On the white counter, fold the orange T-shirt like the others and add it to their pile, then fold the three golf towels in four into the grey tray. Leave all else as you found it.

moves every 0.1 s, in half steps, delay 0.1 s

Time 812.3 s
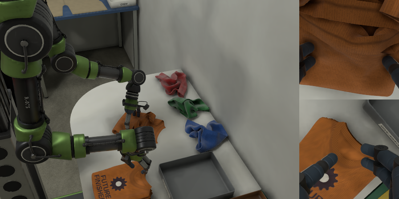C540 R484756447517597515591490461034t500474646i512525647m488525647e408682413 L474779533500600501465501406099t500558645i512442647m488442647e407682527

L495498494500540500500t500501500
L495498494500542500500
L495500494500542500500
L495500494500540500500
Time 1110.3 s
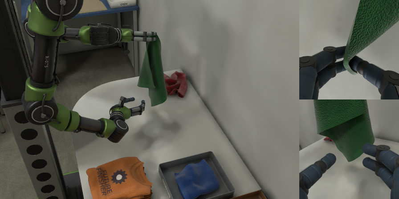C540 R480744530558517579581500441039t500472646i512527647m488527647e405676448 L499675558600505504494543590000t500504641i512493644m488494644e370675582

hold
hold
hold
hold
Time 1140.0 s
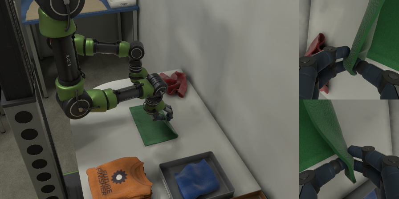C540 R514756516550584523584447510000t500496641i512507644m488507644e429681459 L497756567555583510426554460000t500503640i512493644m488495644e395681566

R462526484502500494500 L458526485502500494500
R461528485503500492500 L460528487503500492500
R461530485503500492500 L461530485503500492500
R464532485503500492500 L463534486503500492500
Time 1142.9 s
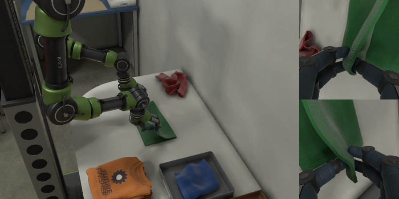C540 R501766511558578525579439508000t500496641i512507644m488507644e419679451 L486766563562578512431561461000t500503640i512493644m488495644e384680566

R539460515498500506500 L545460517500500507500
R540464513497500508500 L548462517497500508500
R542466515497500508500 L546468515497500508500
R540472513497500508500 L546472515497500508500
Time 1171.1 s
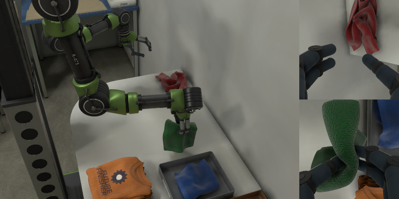C540 R528743485500600500532500405006t500489642i512512644m488512645e447680462 L490731617574567503433574496039t500528646i512473647m488472647e393681561

R531500430
R531500430500502500500
R528500431
R528498431
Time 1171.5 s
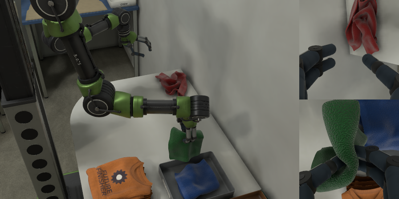C540 R532743475500600500531500405006t500489642i512512644m488512645e452679460 L490731617574567503433574496039t500528646i512473647m488472647e393681561

R527500432
R527500435
R526500437
R525500438
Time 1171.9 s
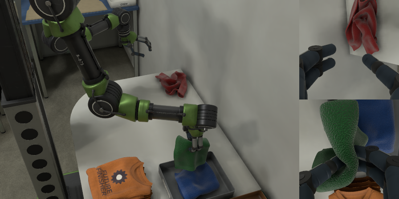C540 R537744464500600500531500405006t500489642i512512644m488512645e458677457 L490731617574567503433574496039t500528646i512473647m488472647e393681561

R521500440
R520502445
R517502448
R515500454500502500500
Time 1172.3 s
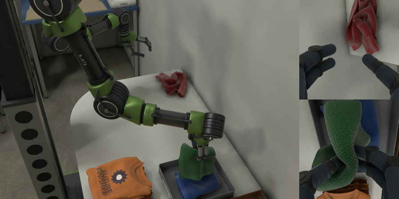C540 R542744453500600500531500405006t500489642i512512644m488512645e463675454 L490731617574567503433574496039t500528646i512473647m488472647e393681561

R515500458
R512500464
R510502467
R508500473
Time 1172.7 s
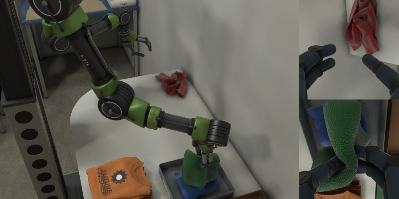C540 R544745445500600500530500405006t500489642i512512644m488512645e467673451 L490731617574567503433574496039t500528646i512473647m488472647e393681561

R505500476
R504500485
R503498490
hold
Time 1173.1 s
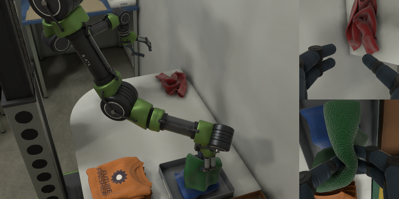C540 R546745441500600500530500405006t500489642i512512644m488512645e470672449 L490731617574567503433574496039t500528646i512473647m488472647e393681561

hold
hold
hold
hold
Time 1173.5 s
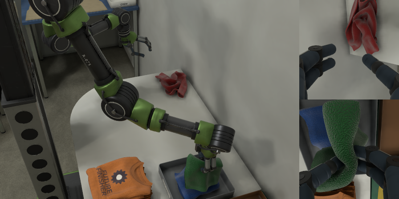C540 R546745440500600500530500405006t500489642i512512644m488512645e470672448 L490731617574567503433574496039t500528646i512473647m488472647e393681561

hold
R496498502
hold
hold
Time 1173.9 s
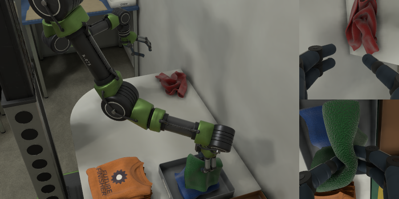C540 R546745441500600500530500405006t500489642i512512644m488512645e470672448 L490731617574567503433574496039t500528646i512473647m488472647e393681561

hold
hold
hold
hold
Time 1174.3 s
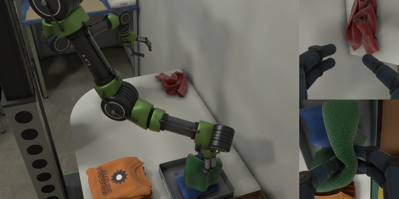C540 R546745441500600500530500405006t500489642i512512644m488512645e470672449 L490731617574567503433574496039t500528646i512473647m488472647e393681561

hold
hold
hold
hold
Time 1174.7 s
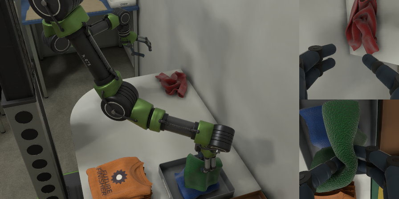C540 R546745441500600500530500405006t500489642i512512644m488512645e470672449 L490731617574567503433574496039t500528646i512473647m488472647e393681561

hold
hold
hold
R495496506
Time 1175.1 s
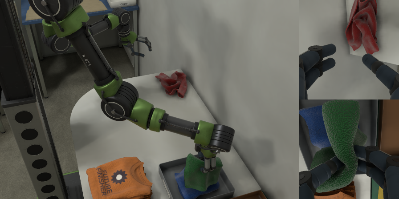C540 R546745441500600500530500405006t500489642i512512644m488512645e470672449 L490731617574567503433574496039t500528646i512473647m488472647e393681561

R493496512
R489494527
R485492539
R481490554
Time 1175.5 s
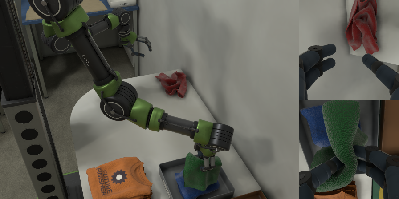C540 R545745442500600500530500405006t500489642i512512644m488512645e469672449 L490731617574567503433574496039t500528646i512473647m488472647e393681561

R477488563
R474486570
R473486575
R471486576
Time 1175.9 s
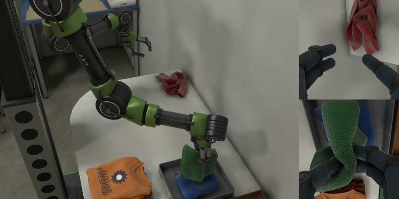C540 R542743452500600500530500405006t500489642i512512644m488512645e464675453 L490731617574567503433574496039t500528646i512473647m488472647e393681561

R472486579
R470488578
R473486578
R470488578
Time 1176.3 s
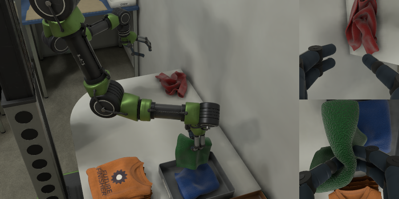C540 R538741465500600500530500405006t500489642i512512644m488512645e458677458 L490731617574567503433574496039t500528646i512473647m488472647e393681561

R473486578
R473488575
R474486570
R476488565
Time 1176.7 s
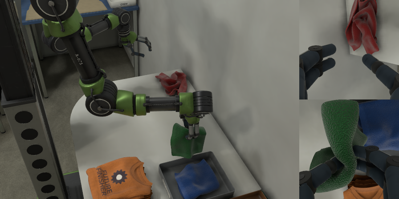C540 R534739478500600500530500405006t500489642i512512644m488512645e453678461 L490731617574567503433574496039t500528646i512473647m488472647e393681561

R480490555
R485492542
R488494529
hold
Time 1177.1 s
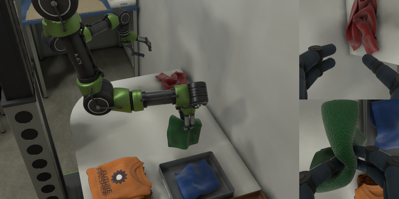C540 R531738488500600500530500405006t500489642i512512644m488512645e450679462 L490731617574567503433574496039t500528646i512473647m488472647e393681561

hold
hold
hold
hold
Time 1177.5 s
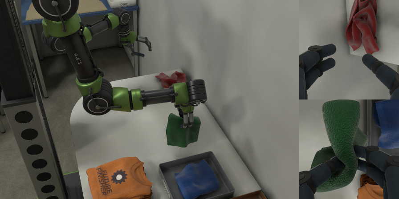C540 R530737490500600500530500405006t500489642i512512644m488512645e450679463 L490731617574567503433574496039t500528646i512473647m488472647e393681561

hold
hold
R498500499
hold
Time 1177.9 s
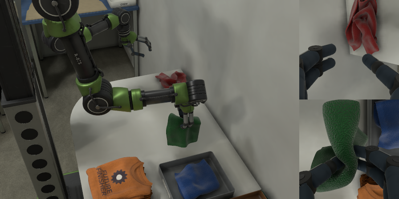C540 R530737490500600500530500405006t500489642i512512644m488512645e450679463 L490731617574567503433574496039t500528646i512473647m488472647e393681561

hold
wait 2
R498500499 L498502499
R498512499e502514501 L498512499e500514500
R498530499e502532501 L498530499e500532500
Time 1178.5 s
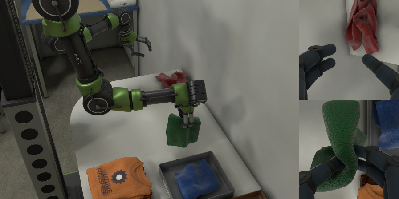C540 R530738490500600500530500405006t500489642i512512644m488512645e450679462 L490731617574567503433574496039t500528646i512473647m488472647e393681561

R498548499e502548501 L498548499e500548500
R498560499e502554501 L498560499e500554500
R498564499e502554501 L500564500e500554500
R497560500e500554500 L497560500e500554500
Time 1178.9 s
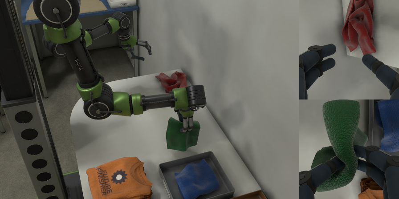C540 R531744489500600500530500405006t500489642i512512644m488512645e450685463 L490738617574567503433574496039t500528646i512473647m488472647e393687561

R497550500e500554500 L497550500e500554500
R497534500e500550500 L497536500e500550500
hold
hold
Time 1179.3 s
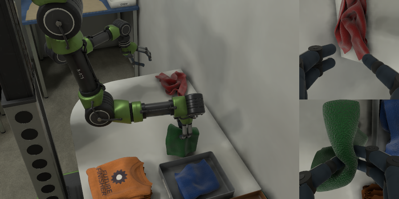C540 R530754490500600500530500405006t500489642i512512644m488512645e450694462 L490747617574567503433574496039t500528646i512473647m488472647e393696561

hold
hold
hold
hold
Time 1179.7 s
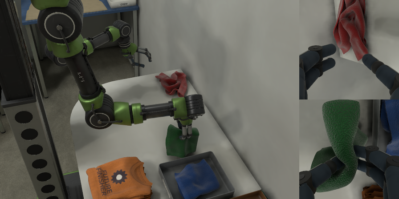C540 R530754490500600500530500405006t500489642i512512644m488512645e450696462 L490748617574567503433574496039t500528646i512473647m488472647e393697561

hold
R501500496
R501500488
R505500476503500500500
R509502469504500501500
R511502463506502502500
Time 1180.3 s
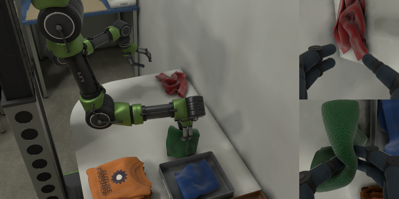C540 R531754488500600500530500405006t500489642i512512644m488512645e450696462 L490748617574567503433574496039t500528646i512473647m488472647e393697561

R512504459
R513504457506500502500
R513504457506500502500
R513506457506500502500
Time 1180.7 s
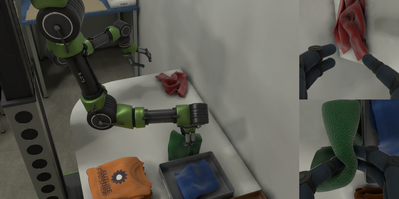C540 R533755482499600503530504405006t500489643i512512644m488512645e452695461 L490748617574567503433574496039t500528646i512473647m488472647e393697561

R512508459
R512508459504500501500
R513508457506500502500t500525486
R513508457506500502500
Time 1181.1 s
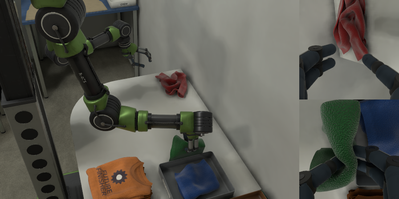C540 R536757474498600507530507405006t500489643i512511644m488512645e455695459 L490748617574567503433574496039t500528646i512473647m488472647e393697561

R510510457508500503500
R512510459508500503500
R512512459508500503500
R512514459508500503500
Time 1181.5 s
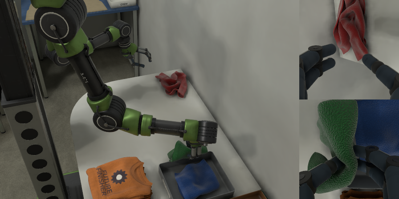C540 R538759467496599511530512405006t500489643i512511644m488512645e460694457 L490748617574567503433574496039t500528646i512473647m488472647e393697561

R512516459509500502500
R510516460509500502500
R511516463
R508514470504502501500
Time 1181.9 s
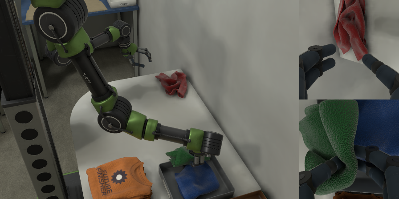C540 R540761461495599516530517406006t500489643i512511644m488512644e464692453 L490748617574567503433574496039t500528646i512473647m488472647e393697561

R506510479504502501500
R501504488
hold
R498498499500500500500
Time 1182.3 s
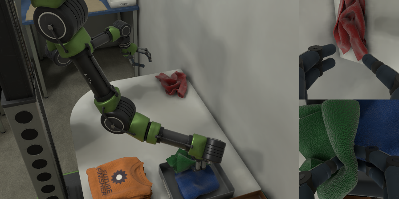C540 R541763457494598518529519406006t500488643i512511644m488512644e468690451 L490748617574567503433574496039t500528646i512473647m488472647e393697561

hold
hold
hold
hold
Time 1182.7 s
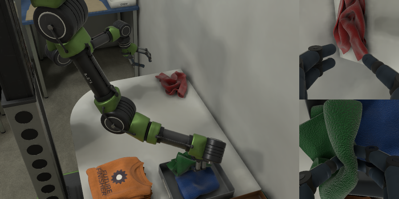C540 R541763457494598518529519406006t500488643i512511644m488512644e468690451 L490748617574567503433574496039t500528646i512473647m488472647e393697561

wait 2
R497492500e503492500 L498492499e500492500
R497476500e503476500 L498476499e500478500
R498458499e503460500 L497458500e500460500
R498442499e501450498 L497442500e500450500
R498432499e500446500 L497434500e500446500
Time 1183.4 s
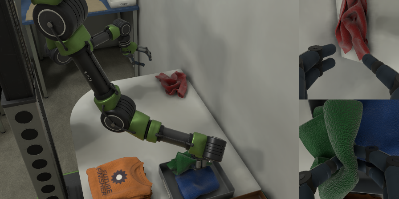C540 R541760457494598518529519406006t500488643i512511644m488512644e468687451 L490745617574567503433574497039t500528646i512473647m488472647e393695561

R497434500e500446500 L497436500e500446500
R497440500e503444500 L497442500e500446500
R497454500e506442499 L497454500e500446500
R497470500e507456498 Le500458500
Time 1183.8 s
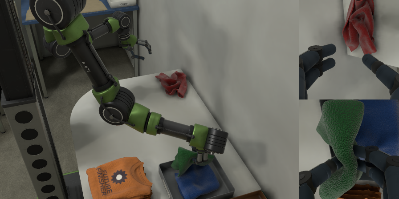C540 R541750457494598518529519406006t500488643i512511644m488512644e467679451 L490734617574567503433574496039t500528646i512473647m488472647e393686561

hold
L498496499
hold
hold
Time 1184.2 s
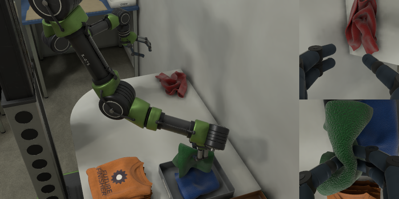C540 R541746457494598518529519406006t500488643i512511644m488512644e468673451 L490731617574567503433574496039t500528646i512473647m488472647e393680561

hold
hold
hold
hold
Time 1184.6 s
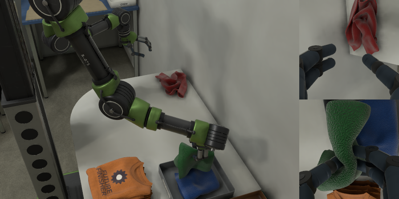C540 R541746457494598518529519406006t500488643i512511644m488512644e468673451 L490731617574567503433574496039t500528646i512473647m488472647e393680561

hold
R498496503500498500500
R498494509
R497492518498496499500
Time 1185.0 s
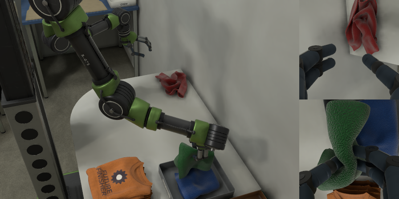C540 R541746457494598518529519406006t500488643i512511644m488512644e468673451 L490731617574567503433574496039t500528646i512473647m488472647e393680561

R495488526497494498500
R492486537495490496500
R491484544494488495500
R491484548494486495500
